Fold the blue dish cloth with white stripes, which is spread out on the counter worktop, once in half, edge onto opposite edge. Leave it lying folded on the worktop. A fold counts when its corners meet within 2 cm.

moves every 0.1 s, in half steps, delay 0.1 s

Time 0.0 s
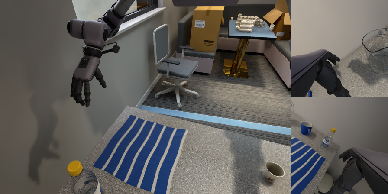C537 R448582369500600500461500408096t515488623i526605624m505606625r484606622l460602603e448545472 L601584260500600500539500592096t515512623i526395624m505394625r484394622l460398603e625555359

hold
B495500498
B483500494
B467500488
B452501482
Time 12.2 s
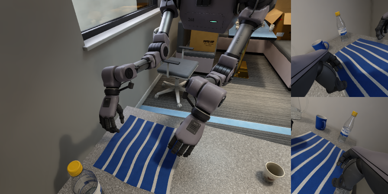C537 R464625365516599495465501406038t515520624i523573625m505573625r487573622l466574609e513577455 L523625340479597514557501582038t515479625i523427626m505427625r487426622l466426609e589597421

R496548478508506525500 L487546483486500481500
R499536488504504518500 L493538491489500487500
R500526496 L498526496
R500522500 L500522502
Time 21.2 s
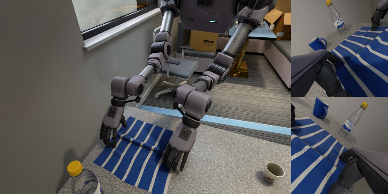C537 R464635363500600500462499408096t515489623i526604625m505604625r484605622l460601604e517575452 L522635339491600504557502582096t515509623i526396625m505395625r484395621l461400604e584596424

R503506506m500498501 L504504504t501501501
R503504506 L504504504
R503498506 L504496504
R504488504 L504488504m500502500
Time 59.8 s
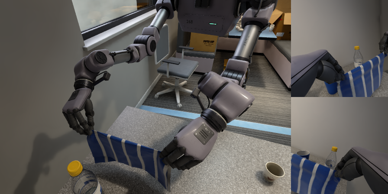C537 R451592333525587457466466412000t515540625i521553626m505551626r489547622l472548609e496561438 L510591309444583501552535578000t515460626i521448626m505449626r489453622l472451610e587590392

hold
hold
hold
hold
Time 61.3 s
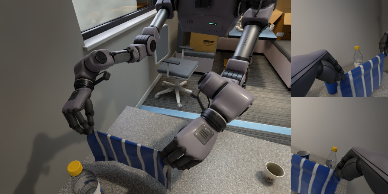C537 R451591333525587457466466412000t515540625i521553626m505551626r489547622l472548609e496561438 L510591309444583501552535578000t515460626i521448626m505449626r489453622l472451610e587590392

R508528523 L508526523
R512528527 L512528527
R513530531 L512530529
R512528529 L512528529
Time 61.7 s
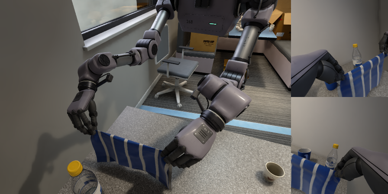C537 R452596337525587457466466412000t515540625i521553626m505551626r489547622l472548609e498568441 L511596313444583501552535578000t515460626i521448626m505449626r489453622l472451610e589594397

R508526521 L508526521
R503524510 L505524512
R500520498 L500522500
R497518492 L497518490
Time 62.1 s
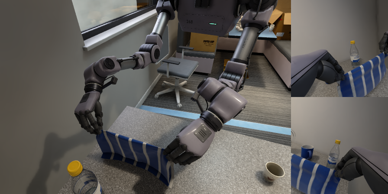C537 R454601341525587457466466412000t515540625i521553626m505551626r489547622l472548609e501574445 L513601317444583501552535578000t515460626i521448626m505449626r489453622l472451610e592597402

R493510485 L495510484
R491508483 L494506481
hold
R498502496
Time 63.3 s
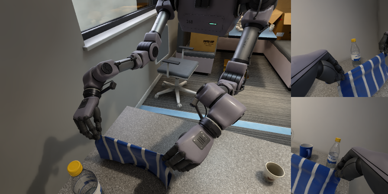C537 R453605338525587457466466412000t515540625i521553626m505551626r489547622l472548609e499571443 L512604314444583501552535578000t515460626i521448626m505449626r489453622l472451610e592596400

hold
hold
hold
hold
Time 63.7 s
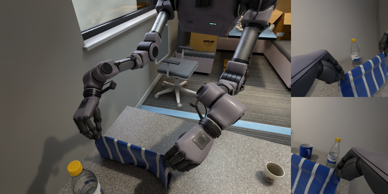C537 R453605338525587457466466412000t515540625i521553626m505551626r489547622l472548609e499571443 L512604314444583501552535578000t515460626i521448626m505449626r489453622l472451610e592596400

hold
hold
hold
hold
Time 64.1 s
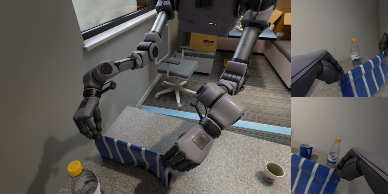C537 R453605338525587457466466412000t515540625i521553626m505551626r489547622l472548609e499571443 L512604314444583501552535578000t515460626i521448626m505449626r489453622l472451610e592596400

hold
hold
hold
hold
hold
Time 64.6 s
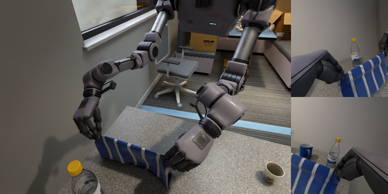C537 R453605338525587457466466412000t515540625i521553626m505551626r489547622l472548609e499571443 L512604314444583501552535578000t515460626i521448626m505449626r489453622l472451610e592596400

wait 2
R500506502 L500508500
R502514504 L502514504
R505518512 L505518512
R508516521 L508514521
R511516531 L513516531
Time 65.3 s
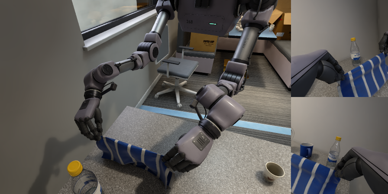C537 R453607339525587457466466412000t515540625i521553626m505551626r489547622l472548609e500572444 L512606315444583501552535578000t515460626i521448626m505449626r489453622l472451610e592597401

R515518539 L517518540
R520526550 L520528550
R521536556 L521534556
R523546558 L523544558
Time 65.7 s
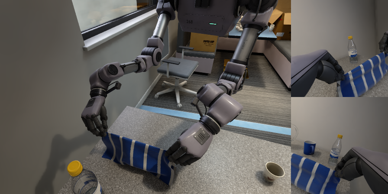C537 R456610347525587457466466412000t515540625i521553626m505551626r489547622l472548609e504582450 L515610323444583501552535578000t515460626i521448626m505449626r489453622l472451610e595601409

R521552556 L521552556
R518556546 L518556546
R515558537 L515558537
R510552525 L510552527
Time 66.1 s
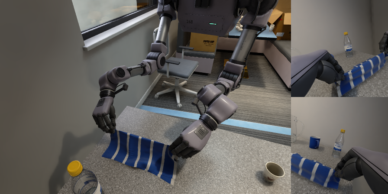C537 R461621358525587457466466412000t515540625i521553626m505551626r489547622l472548609e510592459 L520621334444583501552535578000t515460626i521448626m505449626r489453622l472451610e600605421

R506544519 L506546519
R503532510 L503534510
R503522506 L503522506
R502512502 L502510502
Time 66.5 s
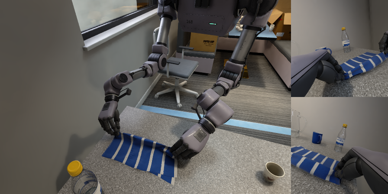C537 R462630362525587457466466412000t515540625i521553626m505551626r489547622l472548609e512595464 L521630339444583501552535578000t515460626i521448626m505449626r489453622l472451610e603607426

L500504500
hold
hold
hold
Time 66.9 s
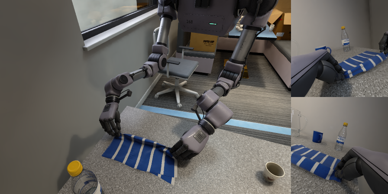C537 R463632363525587457466466412000t515540625i521553626m505551626r489547622l472548609e512595464 L522632339444583501552535578000t515460626i521448626m505449626r489453622l472451610e603607426

hold
R500498500
hold
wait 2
R499484494 L499480492
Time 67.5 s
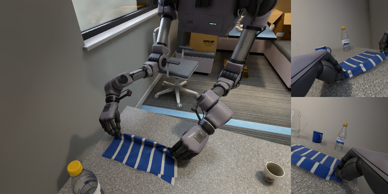C537 R463632363525587457466466412000t515540625i521553626m505551626r489547622l472548609e512595464 L522631339444583501552535578000t515460626i521448626m505449626r489453622l472451610e603607426

R495466488 L493458483
R490448477 L488438471
R488444471 L485432463
R487444465 L482428454
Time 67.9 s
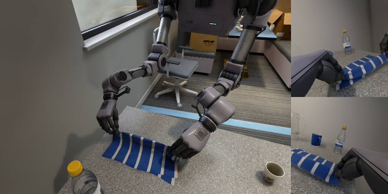C537 R461624360525587457466466412000t515540625i521553626m505551626r489547622l472548609e512593462 L520623335444583501552535578000t515460626i521448626m505449626r489453622l472451610e602606423

R485450463 L476430448
R485458465 L475436444
R487470469 L474446448
R492484479 L480462456
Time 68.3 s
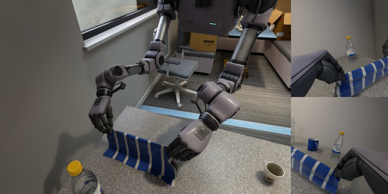C537 R458614352525587457466466412000t515540625i521553626m505551626r489547622l472548609e508587455 L515609324444583501552535578000t515460626i521448626m505449626r489453622l472451610e596602411

R495490486 L481474464
L486486475
R498500496 L491492483498500500500
hold
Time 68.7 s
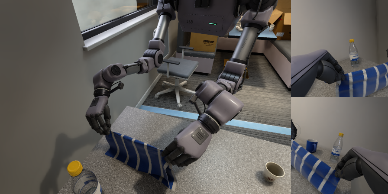C537 R458613350525587457466466412000t515540625i521553626m505551626r489547622l472548609e506584452 L512604317444583501552534578000t515460626i521448626m505449626r489453622l472451610e591597403

L498500498
hold
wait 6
L500500498
R498500496 L497502492
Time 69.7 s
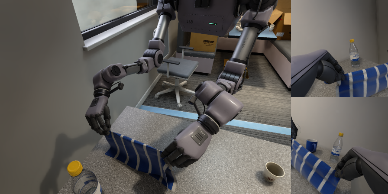C537 R457613349525587457466466412000t515540625i521553626m505551626r489547622l472548609e506584452 L511604317444583500552535578000t515460626i521448626m505449626r489453622l472451610e591597402

R497500492 L493504483
R495498490 L492506479
R497498490 L492508481
R497500494 L495512488
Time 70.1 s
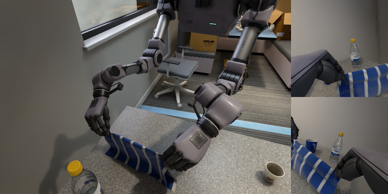C537 R457613348525587457466466412000t515540625i521553626m505551626r489547622l472548609e505583451 L510605314444583500552535578000t515460626i521448626m505449626r489453622l472451610e590596400

R498502496 L499514494
R500504502 L504518500
L504516504
L504510504
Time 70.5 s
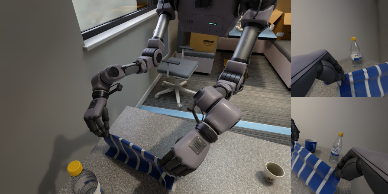C537 R456613347525587457466466412000t515540625i521553626m505551626r489547622l472548609e504582450 L510607312444583500552535578000t515460626i521448626m505449626r489453622l472451610e590595399

R500500502
hold
L500500500
hold
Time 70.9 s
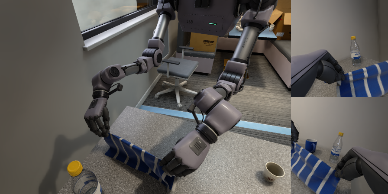C537 R457613348525587457466466412000t515540625i521553626m505551626r489547622l472548609e505582451 L510609313444583500552535578000t515460626i521448626m505449626r489453622l472451610e590596399

hold
R497482492508500503500 L500486498503500492500
R496464482513502507500 L500470496503498484500
R492444471521504512500 L497454494504498478500
R491440469527504514500 L498450496504496472500
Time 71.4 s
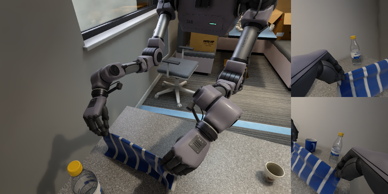C537 R456610346523589461466469411000t515540625i521553626m505551626r489547622l472548609e504580448 L510606313448586501553531579000t515460626i521448626m505449626r489453622l472451610e588594398

R491436467531504517500 L500450498505496466500
R491440467533504517500 L498452500505496464500
R494446471531504515500 L500458504505496466500
R496456478525502512500 L500466506504496472500
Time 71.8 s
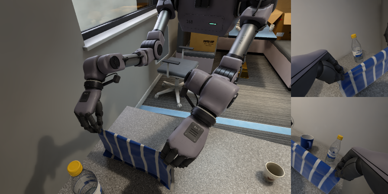C537 R454598341513597479466485407000t515540625i521553626m505551626r489547622l472548609e504565437 L511597312468595503556517581000t515460626i521448626m505449626r489453622l472451610e578587395

R497470486519502512500 L501476506504498476500
R499482492513502509500 L500484504503498484500
R500492498508502505500 L502492502501498490500
L500498502500500496500
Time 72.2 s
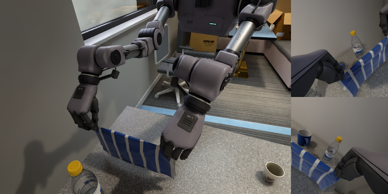C537 R453591338505600493465496407000t515540625i521553626m505551626r489547622l472548609e503551430 L511591313484599505557506582000t515460625i521448626m505449626r489453622l472451610e571581393

hold
hold
hold
hold
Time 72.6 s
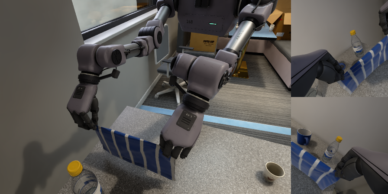C537 R453591338504600495464497407000t515540625i521553626m505551626r489547622l472548609e503550430 L511591314485599505557504582000t515460625i521448626m505449626r489453622l472451610e570580393

hold
hold
hold
hold
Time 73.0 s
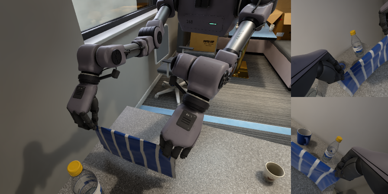C537 R453591338504600495464497407000t515540625i521553626m505551626r489547622l472548609e503551430 L511591314485599505557504582000t515460625i521448626m505449626r489453622l472451610e570580393

hold
hold
hold
hold
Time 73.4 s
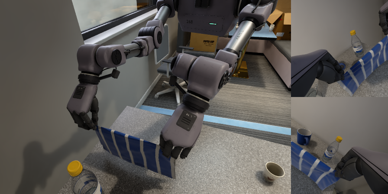C537 R453591338504600495464497407000t515540625i521553626m505551626r489547622l472548609e503551430 L511591314485599505557504582000t515460625i521448626m505449626r489453622l472451610e570580393

hold
hold
R500506502489498493500 L502506502500500502500
R500512506477496488500 L504512504500500506500
R501522518475496488500 L507522515
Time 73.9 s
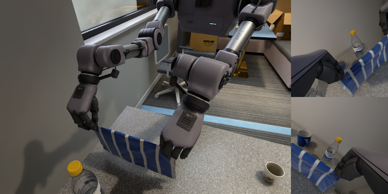C537 R453592338507599490465493407000t515540625i521553626m505551626r489547622l472548609e503552431 L511592314484599505557505582000t515460625i521448626m505449626r489453622l472451610e570580393

R506526525481498490500 L510526521
R510528529 L512526527
R513528531496500498500 L513526531
R513526531 L513528531
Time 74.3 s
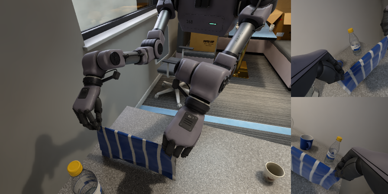C537 R455597342513597479466484407000t515540625i521553626m505551626r489547622l472548609e504566437 L513597318483598505556506582000t515460625i521448626m505449626r489453622l472451610e573585397

R510526527 L510526525
R505524516 L505524514
R500522502 L500520502
R495516490 L497516490
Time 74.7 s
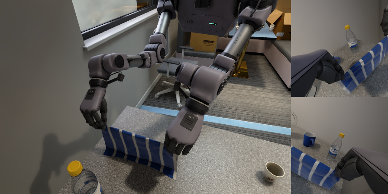C537 R456602347513597478466484407000t515540625i521553626m505551626r489547622l472548609e508573441 L515602323483598505556506582000t515460625i521448626m505449626r489453622l472451610e575589403

R494510481 L494512481
R492506479 L492506479
R492502481 L494502481
L497500490
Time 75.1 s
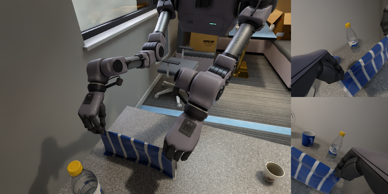C537 R455604343513597479466484407000t515540625i521553626m505551626r489547622l472548609e506571439 L514604319483598505556506582000t515460625i521448626m505449626r489453622l472451610e575589401

hold
hold
L500500500
R500500498
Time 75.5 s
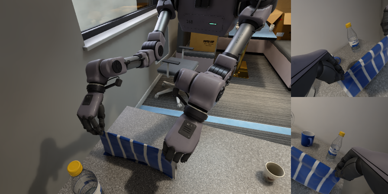C537 R455604343513597479466484407000t515540625i521553626m505551626r489547622l472548609e505569439 L513604319483598505556506582000t515460625i521448626m505449626r489453622l472451610e575588400

hold
hold
hold
hold
